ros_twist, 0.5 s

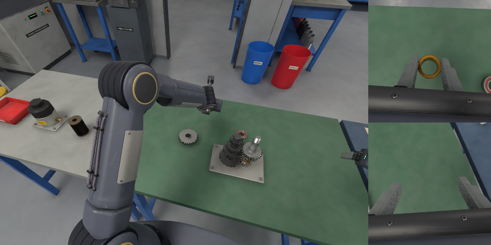R 441 -433 218, 60 -16 -79, -25 -97 0, 90. L 662 61 125, 64 -5 -76, -8 -100 0, 34. Base. Camera 49 19 700, 64 17 -75, 26 -97 0

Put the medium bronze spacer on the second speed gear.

right_twist: {linear: {x: 0.000, y: -0.001, z: 0.000}, angular: {x: 0.00, y: 0.00, z: 0.00}}
right_gripper: {position: 0.090}
left_twist: {linear: {x: -0.140, y: -0.146, z: 0.107}, angular: {x: 0.01, y: 0.00, z: 0.32}}
left_gripper: {position: 0.001}
cmd_vel: {linear: {x: 0.000, y: 0.000}, angular: {z: 0.000}}
